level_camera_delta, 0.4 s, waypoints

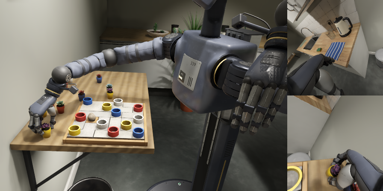R -355 513 723, 0 100 0, -61 0 -79, 31, tips 15 20 125, 24 66 126, 6 67 126, -10 40 66, -21 39 60. L 232 220 403, 0 100 0, 63 0 78, 96, tips 15 12 123, 21 -106 124, 4 -106 125, -13 -107 122, -28 -104 102. Camera 1410, 3 43 90, 100 -6 0

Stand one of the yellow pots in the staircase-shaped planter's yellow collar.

R501483500500500500484t500508499i500496499m500498499r500500496l500500497 L500500500500500500500
